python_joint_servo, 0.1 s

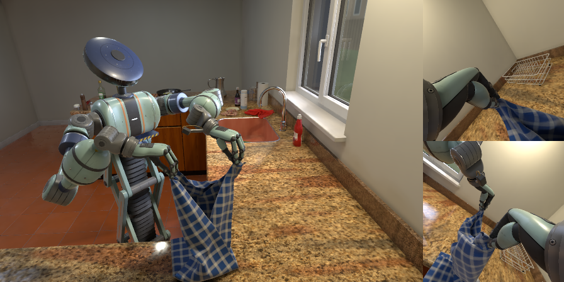R joints 61 38 -25 97 73 -73 -8, 637 -185 355, 31 29 -90, 64 64 43, 0, tips 16 39 126, 20 52 126, 8 51 127, -12 47 121. L joints 104 12 -94 75 43 -75 80, 741 14 349, 42 5 -91, -89 -16 -42, 0, tips 14 -40 125, 23 -51 126, 4 -49 125, -13 -47 122. Torso joints 507. Camera 1242 -621 771, -64 66 -39, 73 68 -3
right.servo_j([1.072, 0.660, -0.433, 1.699, 1.282, -1.282, -0.133])
right.gripper.move(0.000)
right.move_thumb(0.016, 0.039, 0.126)
right.move_index(0.020, 0.052, 0.126)
right.move_middle(0.008, 0.051, 0.127)
right.move_ring(-0.012, 0.047, 0.121)
left.servo_j([1.814, 0.206, -1.637, 1.305, 0.742, -1.311, 1.403])
left.gripper.move(0.000)
left.move_thumb(0.014, -0.040, 0.125)
left.move_index(0.023, -0.051, 0.126)
left.move_middle(0.004, -0.049, 0.125)
left.move_ring(-0.013, -0.047, 0.122)
torso.move(0.507)

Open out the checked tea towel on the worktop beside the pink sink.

right.servo_j([1.166, 0.621, -0.438, 1.687, 1.259, -1.308, -0.061])
right.move_thumb(0.019, 0.077, 0.107)
right.move_index(0.019, 0.033, 0.116)
right.move_middle(0.005, 0.038, 0.120)
left.servo_j([1.862, 0.255, -1.625, 1.330, 0.688, -1.269, 1.373])
left.move_thumb(0.019, -0.076, 0.107)
left.move_index(0.018, -0.029, 0.115)
left.move_middle(0.004, -0.040, 0.121)
